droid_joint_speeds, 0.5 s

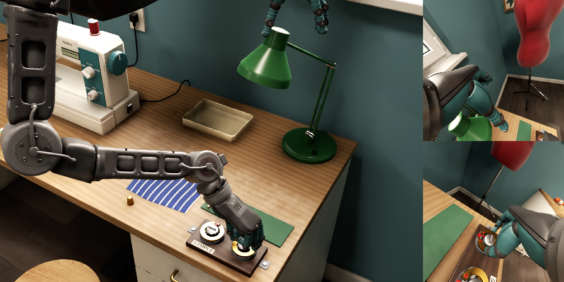R joints 5 31 -57 93 -17 -52 75, 400 -132 52, 3 1 -100, 100 -3 3, 26, tips 15 18 124, 15 75 125, 6 44 73, -10 41 65. L joints 107 28 -99 135 68 -103 150, 393 49 514, 18 -21 -96, -76 -65 0, 96, tips 15 12 123, 21 -106 124, 4 -106 125, -13 -107 122. Torso joints 563. Base. Camera 716 -788 917, -42 67 -62, 85 53 0

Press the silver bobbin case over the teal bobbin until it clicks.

[-0.05, 0.09, 0.03, 0.21, 0.02, -0.09, -0.02, 0.72, 0.000, 0.000, 0.000, 0.000, 0.000, 0.000, 0.000, 0.000, 0.000, 0.000, 0.000, 0.000, 0.00, 0.00, 0.00, 0.00, 0.00, 0.00, 0.00, 0.00, 0.000, 0.000, 0.000, 0.000, 0.000, 0.000, 0.000, 0.000, 0.000, 0.000, 0.000, 0.000, 0.000, 0.000, 0.000, 0.000]
